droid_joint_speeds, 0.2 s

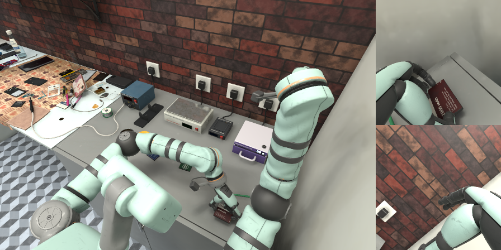R joints 133 38 4 74 136 143 130, 684 -233 1172, 50 0 -86, 86 0 50, 81, tips 13 -10 103, 18 89 104, 3 90 105. L joints 127 30 -73 87 136 -69 13, 481 -166 788, -26 1 -96, 3 100 0, 33, tips 14 -9 92, 13 -70 92, 5 -37 54. Torso joints 8. Camera 156 -223 1488, 63 36 -68, 49 -87 -1

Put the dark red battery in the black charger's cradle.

[0.00, 0.00, 0.00, 0.00, 0.00, 0.00, 0.00, 0.00, 0.000, 0.000, 0.000, 0.000, 0.000, 0.000, 0.000, 0.000, 0.000, 0.05, 0.11, 0.00, 0.04, -0.04, 0.05, 0.12, 0.78, 0.002, -0.008, -0.001, 0.005, 0.007, -0.005, 0.000, 0.000, 0.000, 0.000]
